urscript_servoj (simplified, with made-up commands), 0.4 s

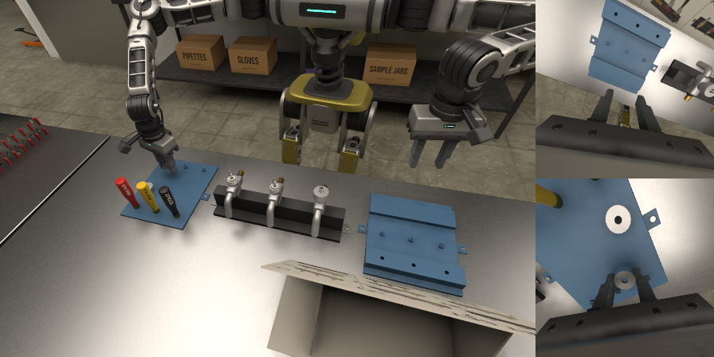R joints 90 59 -117 88 -89 63 -142, 455 -356 889, 0 0 -100, -14 -99 0, 33. L joints 103 72 -99 117 -85 91 -119, 378 313 1056, 0 0 -100, 29 -96 0, 40. Torso joints 481. Base. Camera 896 223 1498, -60 -33 -73, -40 91 -8
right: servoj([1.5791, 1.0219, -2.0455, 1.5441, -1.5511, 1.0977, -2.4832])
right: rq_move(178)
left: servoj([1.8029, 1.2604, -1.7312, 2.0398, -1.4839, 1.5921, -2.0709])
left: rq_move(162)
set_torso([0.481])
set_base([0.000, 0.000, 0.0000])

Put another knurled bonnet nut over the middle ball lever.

right: servoj([1.7588, 0.9839, -2.0282, 1.6785, -1.4976, 1.2639, -2.3298])
right: rq_move(252)
left: servoj([1.8079, 1.2600, -1.7277, 2.0387, -1.4787, 1.5987, -2.0715])
set_torso([0.478])
set_base([0.000, 0.000, -0.0001])
